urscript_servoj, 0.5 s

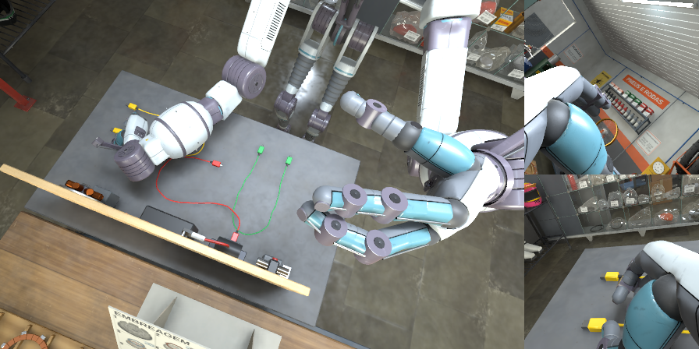R joints 61 -5 20 60 -72 -115 158, 725 -472 45, 9 -70 -71, -99 -12 0, 14, tips 25 34 134, 26 83 135, 9 55 93. L joints 74 27 -8 101 80 -49 59, 790 142 706, 9 -99 6, -95 -10 -30, 119, tips 21 13 152, 30 -130 154, 6 -130 154. Torso joints 499. Camera 933 110 935, -33 -9 -94, -48 87 8
servoj([1.0650, -0.0829, 0.3526, 1.0407, -1.2511, -2.0019, 2.7515]) # right
rq_move(224) # right
set_thumb([0.025, 0.034, 0.134]) # right
set_index([0.026, 0.083, 0.135]) # right
set_middle([0.009, 0.055, 0.093]) # right
servoj([1.2890, 0.4673, -0.1336, 1.7549, 1.3949, -0.8569, 1.0333]) # left
rq_move(0) # left
set_thumb([0.021, 0.013, 0.152]) # left
set_index([0.030, -0.130, 0.154]) # left
set_middle([0.006, -0.130, 0.154]) # left
set_torso([0.499])

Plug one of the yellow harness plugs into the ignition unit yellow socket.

servoj([1.0495, -0.0531, 0.3145, 1.0385, -1.1966, -2.0019, 2.7559]) # right
set_thumb([0.025, 0.033, 0.134]) # right
set_index([0.026, 0.082, 0.135]) # right
set_middle([0.009, 0.055, 0.094]) # right
servoj([1.2896, 0.4663, -0.1349, 1.7549, 1.3936, -0.8568, 1.0338]) # left
